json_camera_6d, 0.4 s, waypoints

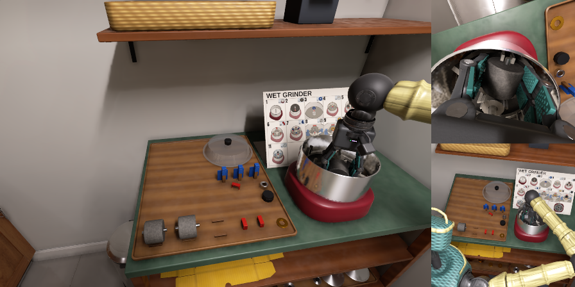R 353 75 613, 1 82 57, -92 -21 33, 59. Base. Head 8 34. Camera 565, 0 -83 -56
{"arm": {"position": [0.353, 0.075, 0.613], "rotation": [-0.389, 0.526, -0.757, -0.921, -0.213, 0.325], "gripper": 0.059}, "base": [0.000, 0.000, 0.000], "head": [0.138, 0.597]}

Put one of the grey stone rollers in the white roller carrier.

{"arm": {"position": [0.352, 0.089, 0.622], "rotation": [-0.389, 0.526, -0.756, -0.921, -0.214, 0.325], "gripper": 0.049}, "base": [0.000, 0.000, 0.000], "head": [0.136, 0.597]}
